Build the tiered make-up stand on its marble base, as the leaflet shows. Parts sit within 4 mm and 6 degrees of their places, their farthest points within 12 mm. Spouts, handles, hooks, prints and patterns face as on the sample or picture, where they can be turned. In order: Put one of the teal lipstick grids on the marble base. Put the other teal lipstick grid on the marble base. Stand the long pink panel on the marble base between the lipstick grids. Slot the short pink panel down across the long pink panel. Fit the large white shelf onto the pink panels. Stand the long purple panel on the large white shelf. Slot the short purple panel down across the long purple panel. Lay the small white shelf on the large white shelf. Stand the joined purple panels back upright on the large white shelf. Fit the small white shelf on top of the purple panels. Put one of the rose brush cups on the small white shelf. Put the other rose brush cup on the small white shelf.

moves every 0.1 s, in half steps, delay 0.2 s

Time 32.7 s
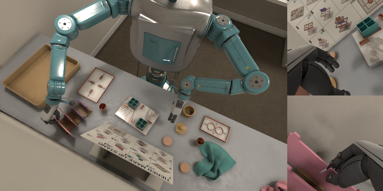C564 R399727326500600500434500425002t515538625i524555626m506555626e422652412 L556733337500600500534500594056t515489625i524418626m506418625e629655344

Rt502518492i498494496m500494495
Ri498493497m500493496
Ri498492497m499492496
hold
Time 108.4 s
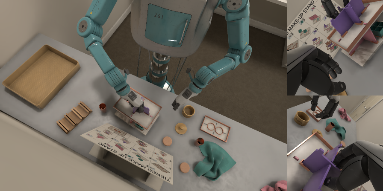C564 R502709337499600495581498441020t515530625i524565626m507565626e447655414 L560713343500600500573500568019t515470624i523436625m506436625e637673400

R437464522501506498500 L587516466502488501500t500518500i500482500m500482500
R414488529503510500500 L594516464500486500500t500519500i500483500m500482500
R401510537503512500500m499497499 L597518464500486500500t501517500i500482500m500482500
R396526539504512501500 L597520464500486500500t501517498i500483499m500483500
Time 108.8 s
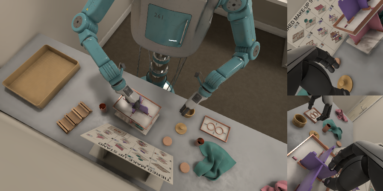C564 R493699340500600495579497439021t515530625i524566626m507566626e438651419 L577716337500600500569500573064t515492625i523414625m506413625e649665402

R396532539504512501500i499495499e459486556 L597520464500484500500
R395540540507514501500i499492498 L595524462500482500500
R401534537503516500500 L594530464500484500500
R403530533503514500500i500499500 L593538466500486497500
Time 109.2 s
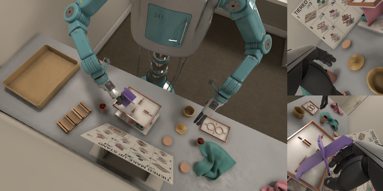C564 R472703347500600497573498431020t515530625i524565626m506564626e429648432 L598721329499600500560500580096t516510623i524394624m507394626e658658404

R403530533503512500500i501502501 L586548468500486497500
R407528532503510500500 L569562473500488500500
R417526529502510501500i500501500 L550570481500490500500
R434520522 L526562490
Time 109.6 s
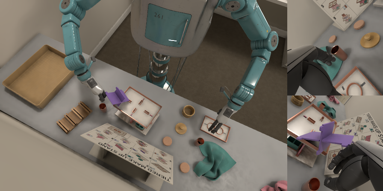C564 R451710355500600499565499424019t515530625i524564625m506564626e424647441 L617730322500600500551500586096t516512623i524394624m507394626e659655402

R455512516500504500500 L508544496
R478506508 L503522500
hold
L500502500500498500500
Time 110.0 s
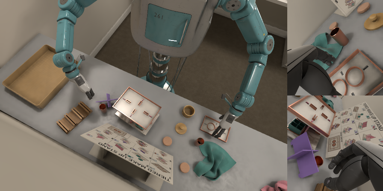C564 R438713359500600500562499422019t515530625i524564625m506564626e423646444 L622741320500600500548500588096t516512623i524394624m507394626e655659400

hold
hold
hold
hold
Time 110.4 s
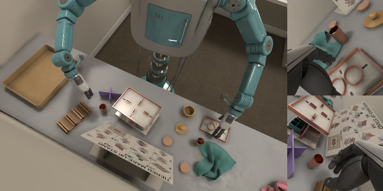C564 R438713359500600500562500422019t515530625i524564625m506564626e423646444 L622742321500600500547500588096t516512623i524394624m507394626e655659401

L500498500
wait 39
L500504500
L500508500
L499512502
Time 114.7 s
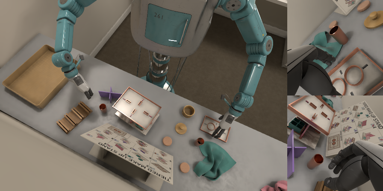C564 R438713359500600500562500422019t515530625i524564625m506564626e423646444 L622742321500600500548500588096t516512623i524394624m507394626e655659400

L500512500498500499500
L500512500
L500512500
L500512500
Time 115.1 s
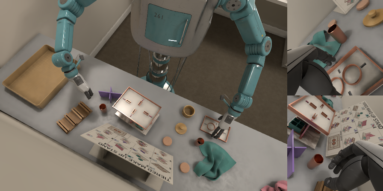C564 R438713359500600500562500422019t515530625i524564625m506564626e423646444 L622744321500600500548500588096t516512623i524394624m507394626e654660400

L500510500
L500510500
L500508500
hold
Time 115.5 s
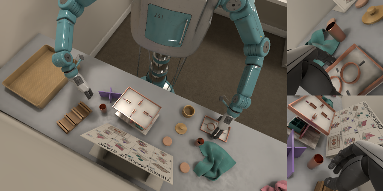C564 R438713359500600500562500422019t515530625i524564625m506564626e423646444 L622746321500600500547500588096t516512623i524394624m507394626e653661400

hold
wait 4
Lt500492502i500503501m500502500
Lt500489502i500505502m500505500
Lt500492502i500501501
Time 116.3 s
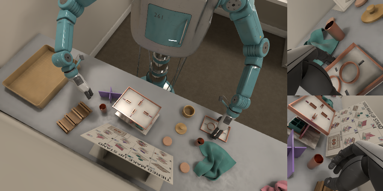C564 R438713359500600500562500422019t515530625i524564625m506564626e423646444 L622747321500600500548500588096t516512623i524394624m507394626e652662400

Lt500497501m500499500
Lt500490502i500504501m500503500
Lt500482503i500508503m500507501
Lt500477503i500510503m500511501
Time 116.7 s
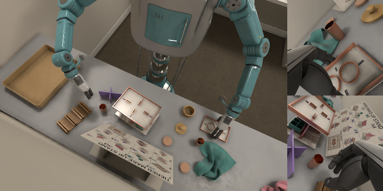C564 R438713359500600500562500422019t515530625i524564625m506564626e423646444 L623747321500600500548500588096t515508624i524394624m507395625e652662400

hold
Lt501478502i499512503m500511501
hold
Lt501479502
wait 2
L499482502
L497460500
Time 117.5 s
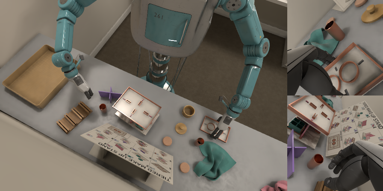C564 R438713359500600500562500422019t515530625i524564625m506564626e423646444 L622747321500600500548500588096t515506624i524395624m507396625e652662400

L492434501
L482416504e531474516
L465406506500502500500e525476514
L447406509e517484508
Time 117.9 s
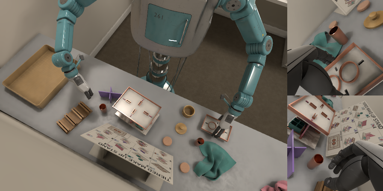C564 R438713359500600500562500422019t515530625i524564625m506564626e423646444 L622739321500600500547500588096t515506624i524395624m507396625e656659401

L432414513500502500500e504496501
L419426516502504501500e491508495
L408438517e477520487
L404448519500502500500e466530481
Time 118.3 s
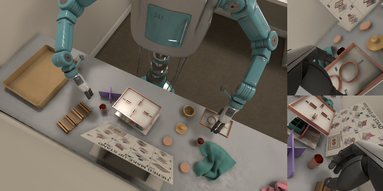C564 R438713359500600500562500422019t515530625i524564625m506564626e423646444 L609718323501600500549500587096t515506624i524395624m507396625e659656403

L400454521500504500500e457538477
L397458519
L396462520500504500500
L396462520500504500500
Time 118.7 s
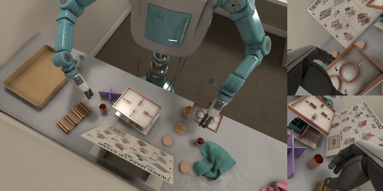C564 R438713359500600500562500422019t515530625i524564625m506564626e423646444 L591708327501600500550500586096t515506624i524395624m507396625e653661400

L396462520500504503500
L396462520500504503500
L396462520
L396462520500504500500
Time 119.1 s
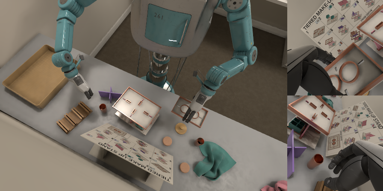C564 R438713359500600500562500422019t515530625i524564625m506564626e423646444 L568700330500600500553500585096t515506624i524395624m507396625e638670392

L397462521
L397462521500504500500
L396464520
L396468520
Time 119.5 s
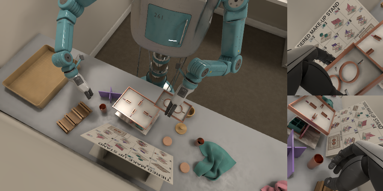C564 R438713359500600500562500422019t515530625i524564625m506564626e423646444 L546691335500600500554500584096t515506624i524395624m507396625e618674384

L392474522500502500500e415476462
L393486523500504500500e434460448
L407514519e452462458
L423542514500502503500e461482485
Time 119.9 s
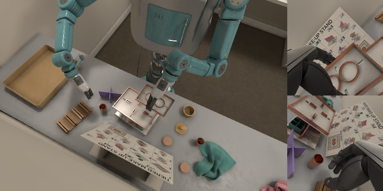C564 R438713359500600500562500422019t515530625i524564625m506564626e423646444 L523685339501600500556500583096t515506624i524395624m507396625e597672377

L454552510e479502507
L484550505e499510514
L500532500
hold
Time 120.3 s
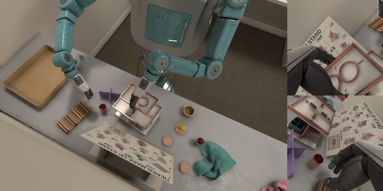C564 R438713359500600500562500422019t515530625i524564625m506564626e423646444 L506692342500600500557500582096t515506624i524395624m507396625e589668373

hold
hold
L499500502
L496502499t502479502m499511501
L493504499501500498500
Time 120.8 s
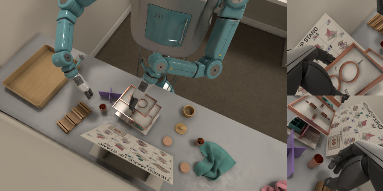C564 R438713359500600500562500422019t515530625i524564625m506564626e423646444 L506695342500600500557500582096t515506624i524395624m507396625e590668373

L496508499
L498510499
L500512500
L500512500
